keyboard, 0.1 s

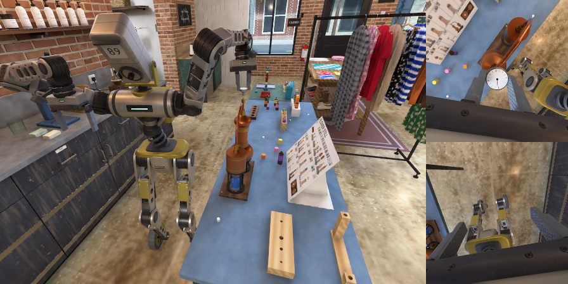R -492 316 661, 0 100 0, -99 0 12, 110. L 129 280 939, 3 97 -25, -99 -1 -15, 37. Base. Camera 751, -2 51 86, 100 4 0

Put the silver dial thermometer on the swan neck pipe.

L> f5 x10
